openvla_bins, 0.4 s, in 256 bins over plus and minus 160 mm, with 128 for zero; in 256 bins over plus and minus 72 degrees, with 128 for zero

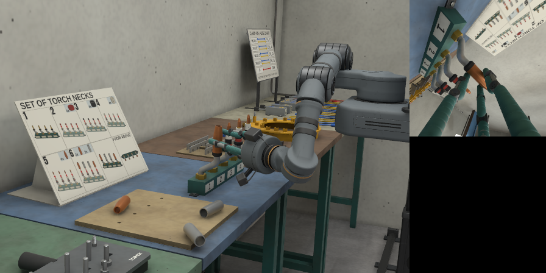R 46 12 1538, -62 -19 76, -78 11 -61, 39. Base. Camera 475, 3 -98 -21

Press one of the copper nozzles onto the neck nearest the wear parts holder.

127 126 127 128 128 128 59 128 128 128
